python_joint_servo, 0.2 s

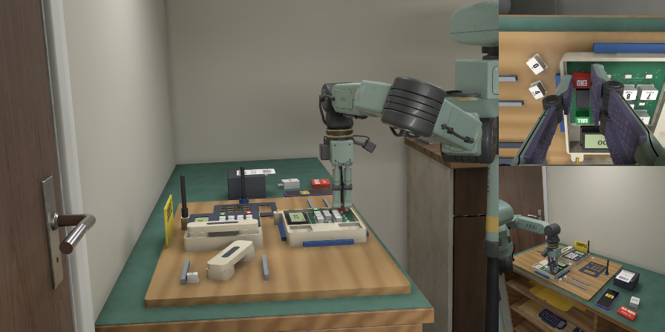R joints -59 106 74 141 68 87 97, 507 -75 71, 0 0 -100, 0 100 0, 19. Torso joints 596. Base. Camera 745 1412 436, -1 -98 -18, -100 2 -5
arm.servo_j([-1.037, 1.846, 1.300, 2.456, 1.189, 1.521, 1.698])
arm.gripper.move(0.019)
torso.move(0.596)
base.move(0.000, 0.000, 0.000)

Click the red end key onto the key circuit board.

arm.servo_j([-1.039, 1.843, 1.307, 2.460, 1.197, 1.517, 1.697])
arm.gripper.move(0.015)
